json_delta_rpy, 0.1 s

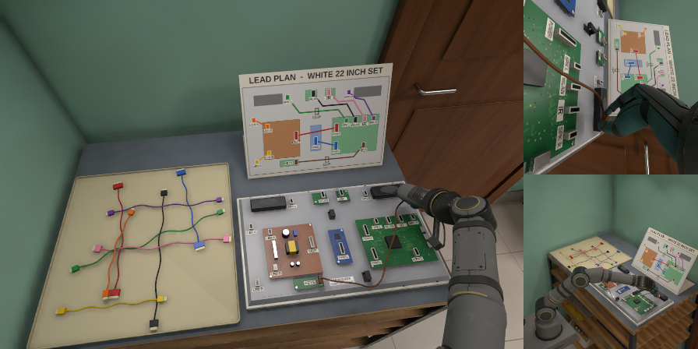R 631 -246 919, 37 -34 -86, 76 65 6, 6, tips 13 26 104, 14 52 105, 6 37 54. Base. Camera 258 172 1601, 58 -7 -81, -12 -99 0

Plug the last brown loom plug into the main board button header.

{"arm": {"position": {"x": -5.6, "y": 0.3, "z": 0.7}, "rotation": {"roll": 3.2, "pitch": 1.3, "yaw": -1.6}, "grip": 0.00}}
